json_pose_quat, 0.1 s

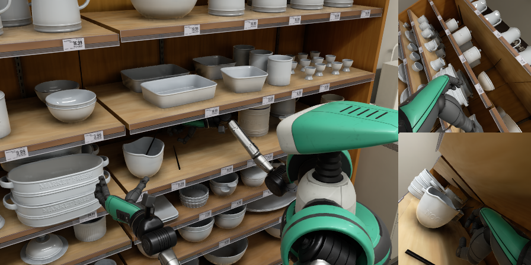R 562 -432 97, 62 19 -76, 70 30 65, 13, tips 18 27 107, 18 67 108, 6 44 74, -10 40 66, -21 39 59. L 542 97 212, 25 -95 17, -97 -25 2, 96, tips 15 12 123, 21 -106 124, 4 -106 125, -13 -107 122, -28 -104 102. Camera 146 952 760, 20 -89 -40, -97 -22 1
{"right": {"position": [0.562, -0.432, 0.097], "rotation": [0.218, 0.525, 0.777, 0.270], "gripper": 0.013, "thumb": [0.018, 0.027, 0.107], "index": [0.018, 0.067, 0.108], "middle": [0.006, 0.044, 0.074], "ring": [-0.010, 0.040, 0.066], "little": [-0.021, 0.039, 0.059]}, "left": {"position": [0.542, 0.097, 0.212], "rotation": [0.474, 0.514, -0.388, 0.600], "gripper": 0.096, "thumb": [0.015, 0.012, 0.123], "index": [0.021, -0.106, 0.124], "middle": [0.004, -0.106, 0.125], "ring": [-0.013, -0.107, 0.122], "little": [-0.028, -0.104, 0.102]}}

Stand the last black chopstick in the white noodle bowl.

{"right": {"position": [0.574, -0.460, 0.074], "rotation": [0.114, 0.556, 0.777, 0.272], "gripper": 0.014, "middle": [0.006, 0.043, 0.074]}}
